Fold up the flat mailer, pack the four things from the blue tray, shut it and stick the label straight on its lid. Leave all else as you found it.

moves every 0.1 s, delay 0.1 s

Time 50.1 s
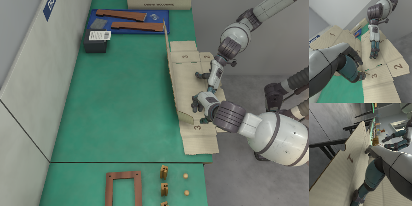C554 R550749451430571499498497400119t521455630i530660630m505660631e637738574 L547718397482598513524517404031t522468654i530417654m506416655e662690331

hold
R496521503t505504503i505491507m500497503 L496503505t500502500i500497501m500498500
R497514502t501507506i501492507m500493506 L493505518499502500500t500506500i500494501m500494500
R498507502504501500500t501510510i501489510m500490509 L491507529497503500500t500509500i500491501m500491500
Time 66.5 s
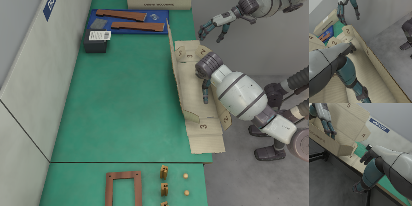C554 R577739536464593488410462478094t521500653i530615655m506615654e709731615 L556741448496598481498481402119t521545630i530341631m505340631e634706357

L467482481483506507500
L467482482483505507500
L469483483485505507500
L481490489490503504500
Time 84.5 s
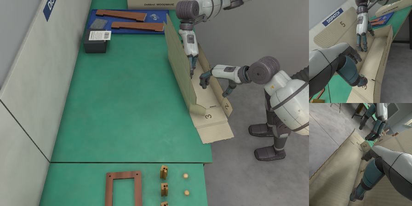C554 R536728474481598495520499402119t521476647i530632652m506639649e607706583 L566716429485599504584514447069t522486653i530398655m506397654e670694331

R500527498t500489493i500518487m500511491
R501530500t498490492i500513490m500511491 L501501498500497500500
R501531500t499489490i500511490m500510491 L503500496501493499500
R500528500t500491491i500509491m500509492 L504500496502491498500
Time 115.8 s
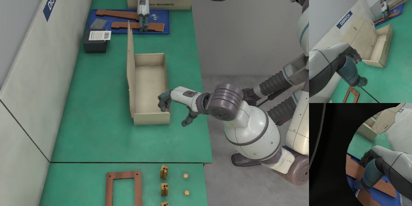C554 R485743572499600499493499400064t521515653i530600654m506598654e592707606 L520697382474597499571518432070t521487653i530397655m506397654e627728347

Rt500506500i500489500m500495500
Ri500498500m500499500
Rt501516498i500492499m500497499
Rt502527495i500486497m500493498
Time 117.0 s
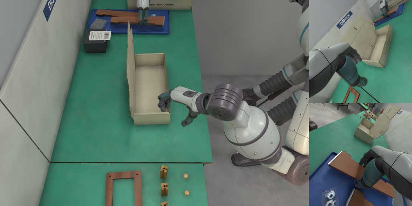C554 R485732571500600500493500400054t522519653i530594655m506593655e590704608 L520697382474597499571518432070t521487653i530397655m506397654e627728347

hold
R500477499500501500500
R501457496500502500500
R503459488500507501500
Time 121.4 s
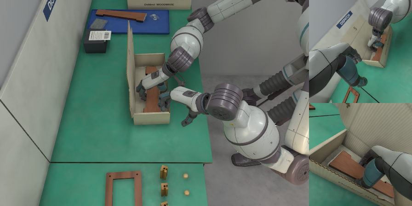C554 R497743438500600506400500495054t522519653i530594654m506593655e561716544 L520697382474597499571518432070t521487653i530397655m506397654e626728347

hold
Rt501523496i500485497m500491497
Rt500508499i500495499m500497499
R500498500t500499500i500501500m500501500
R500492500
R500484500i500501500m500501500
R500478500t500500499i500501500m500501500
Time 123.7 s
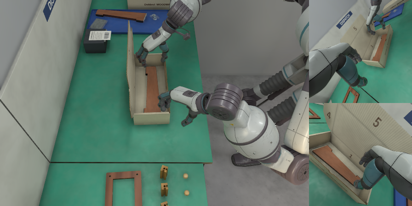C554 R499716473499600504404500471067t521514653i530602654m506602654e561698579 L520697382474597499571519432070t521487653i530397655m506397654e626729348

R501501562499488499500e537485559
R500499562499488499500
R499499562499488499500
R498501561498487499500
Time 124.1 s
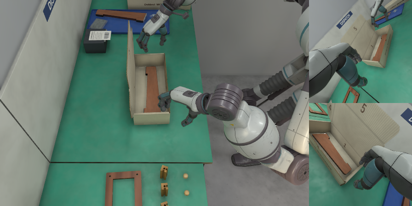C554 R498716500499600502412500453067t521514653i530602654m506602654e576691605 L520697382474597499571519432070t521487653i530397655m506397654e626729347

R497501561498487499500
R492503559499487500500
R484505557500487500500
R477508555501487500500e514485514
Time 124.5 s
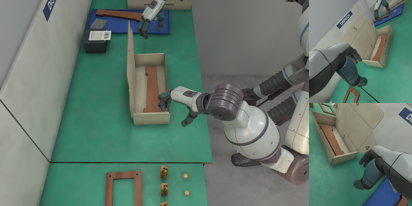C554 R495716526499600500423499436067t521514653i530602654m506602654e592683623 L520697382474597499571519432070t521487653i530397655m506397654e626729347

R472509553501486501500e506489508
R470509552501485501500
R470510552501485501500
R469509552501486502500
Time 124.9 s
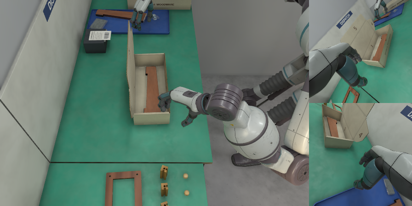C554 R485720546498600501436499423067t522514653i530602654m506602654e595678627 L520697382474597499571518432070t521487653i530397655m506397654e626729347

R470511551502486502500
R470510551502485502500
R469510552502485502500
R469510551502485501500e467495479
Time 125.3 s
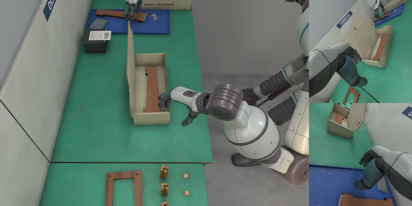C554 R469724571495600500458498409067t521514653i530602654m506602654e589679622 L520697382474597499571518432070t521487653i530397655m506397654e626728347

R470510550503486501500e463491476
R473508545503488502500e463489475
R477508539503489501500
R481505532503490501500
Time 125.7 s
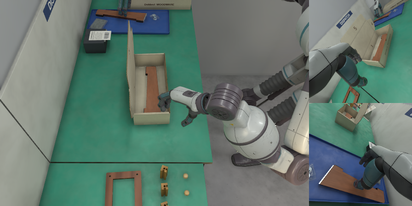C554 R456728592492600500477498403067t522514653i530602654m506602654e575677612 L520697382474597499571518432070t521487653i530397655m506397654e626728347

R489503517
R496501505
hold
hold
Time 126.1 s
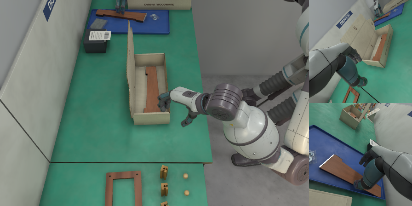C554 R452730598492600501484499401067t521514653i530602654m506602654e565672604 L520697382474597499571518432070t521487653i530397655m506397654e626728347

R501510502
R501520502
R500521502
R499516501
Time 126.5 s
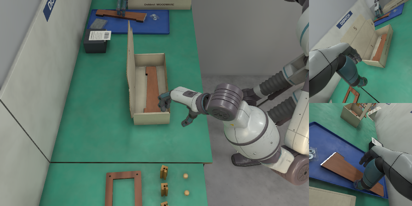C554 R453735599492600501483500401067t521514653i530602654m506602654e565674603 L520697382474597499571518432070t521487653i530397655m506397654e626728347

R500513500
R501512500
R500512500
R500512500
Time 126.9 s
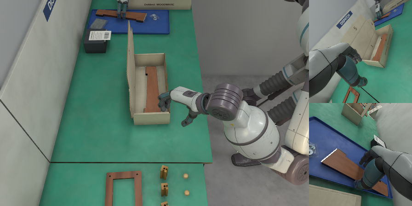C554 R453741599492600501483500401067t521514653i530602654m506602654e564676601 L520697382474597499571518432070t521487653i530397655m506397654e626728347

R500507500
Rt500499500
Rt500498500
hold
Rt500502500i500498500m500499500
Rt500506500i500495500m500495500
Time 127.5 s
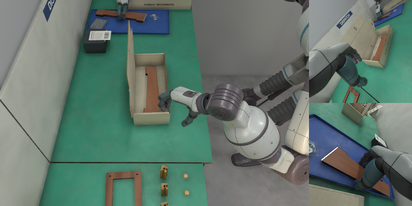C554 R452742599491600501483500401067t522515653i530602654m506602654e564677600 L520697382474597499571518432070t521487653i530397655m506397654e626728347

Rt500509500i500491500m500492500
Rt500500501i500488500m500489500
Rt500497500i500488500m500489500
Rt500504500i500499500m500501500
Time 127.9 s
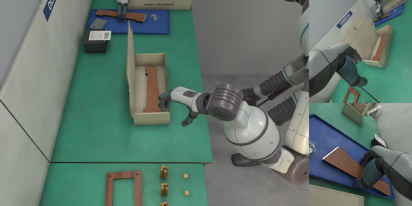C554 R452742599491600501483499401056t522518654i530595655m506594654e564677600 L520697382474597499571518432070t521487653i530397655m506397654e626728347

Rt501520497i500496499m500501499
Rt502531494i500491498m500499498
R500501500t502530494i500486498m500493498
R500492500t502529494i500482497m500489498
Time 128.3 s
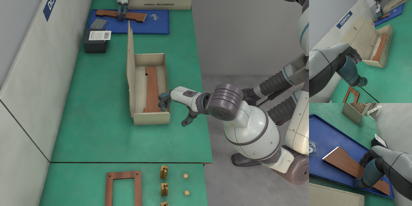C554 R453742600491600501483499401053t521522653i530596654m506595654e564677600 L520697382474597499571518432070t521487653i530397655m506397654e626728347

R500481500t502527494i500481497
R499472500
R500473500e502488508
R500483499
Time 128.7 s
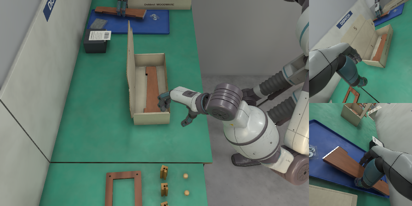C554 R452734600491600502483500401052t522523653i530596654m505595655e564675602 L520697382474597499571518432070t521487653i530397655m506397654e626728347

hold
hold
hold
R501477499
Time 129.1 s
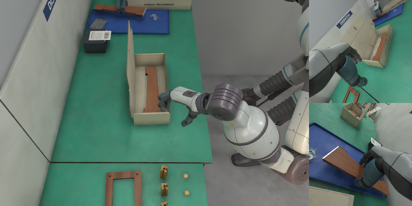C554 R452732600492600502483500401052t522523653i530596654m505595655e565673603 L520697382474597499571518432070t521487653i530397655m506397654e626728347

R503458496500501500500
R509459486500504500500
R517476473500508500500
R523489464500511500500e537511530
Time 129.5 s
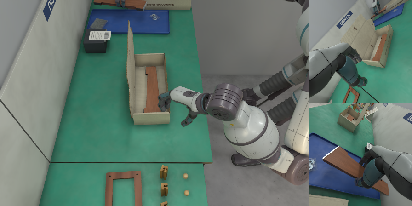C554 R455718595492600503479501402052t522522653i530596654m505595655e568670609 L520697382474597499571518432070t521487653i530397655m506397654e626728347

R527496458499513501500e540510530
R529499454498513501500e537509525
R529499453498513500500e532505520
R529499453498514500500
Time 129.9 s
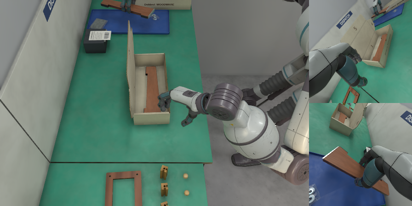C554 R467716577492600505461501408052t522522653i530596654m505595655e585675621 L520697382474597499571519432070t521487653i530397655m506397654e626728347

R528499453499514500500
R528499454499513500500
R528498454499513501500
R529499454499513501500
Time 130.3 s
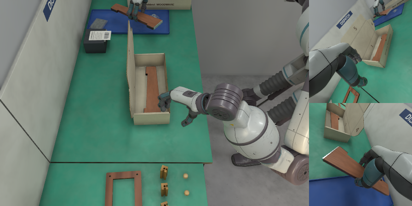C554 R479716557493600506442501418052t522522653i530596654m505595655e594675627 L520697382474597499571518432070t521487653i530397655m506397654e626728347

R528499453499513500500e506501503
R527499454499514500500e500503499
R524498455499514500500e496507495
R520499455499515499500e488512489
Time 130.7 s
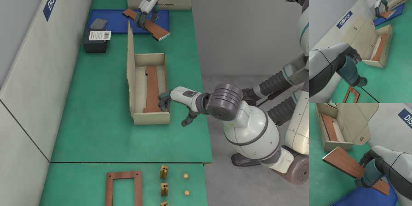C554 R492716538494600507426500432052t522522653i530596654m505595655e597676628 L520697382474597499571518432070t521487653i530397655m506397654e626728347

R514498456499516500500
R508499456499517500500
R503499456500517500500
R500499456500518500500
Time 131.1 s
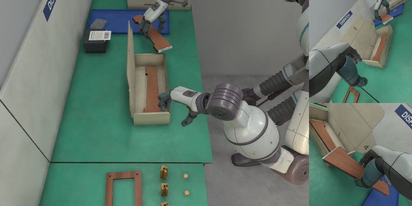C554 R498716518496600507412500453052t522522653i530596654m505595655e590683621 L520697382474597499571518432070t521487653i530397655m506397654e626728347

R499499457500519500500
R500499457500518500500e465517458
R500500456500517500500e464514454
R499499455501515500500e465513451
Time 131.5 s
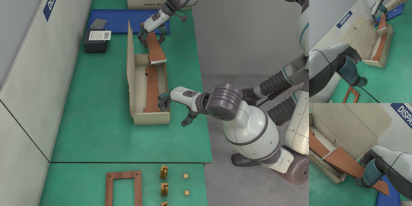C554 R498716500498600507402500479052t522522653i530596654m505595655e576692604 L520697382474597499571518432070t521487653i530397655m506397654e626728347

R499500453501512500500e468512449
R498500450501507500500e471509450
R498500448500503500500e473506451
R498499447500501500500e476504451
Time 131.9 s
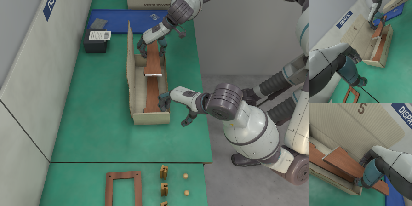C554 R498716479500600508400500494052t522522653i530596654m505595655e562697583 L520697382474597499571518432070t521487653i530397655m506397654e626728347

R498499447e478502451
R498499447e480500451
R498501449i499481497m501488497e484501453
R498506457e490502461
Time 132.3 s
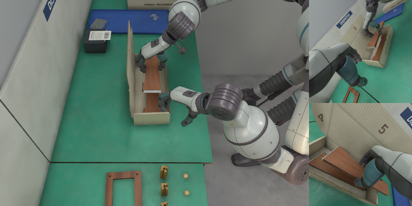C554 R497716455500600508400501495052t522522653i530596654m505595655e553699561 L520697382474597499571518432070t521487653i530397655m506397654e626728347

R499513468e496504472
R500523483e503509487
R500530495e508513499
R501534501e510514504
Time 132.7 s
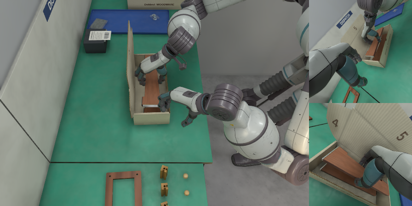C554 R497723443500600509400500495052t522522653i530595655m506594655e551701548 L520697382474597499571518432070t521487653i530397655m506397654e626728347

R501532502e509513504
R500523501e507509502
R501516499e505506501
R501510500
